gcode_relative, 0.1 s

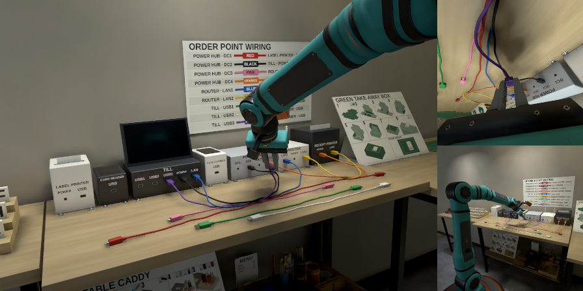R 759 -49 81, 44 -37 -82, 64 77 0, 16. Camera -97 413 330, 93 -32 -19, -34 -94 -5

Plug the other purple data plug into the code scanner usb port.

G91 G1 X4.4 Y11.5 Z0.0 A-0.4 B0.2 C3.9 S0.4
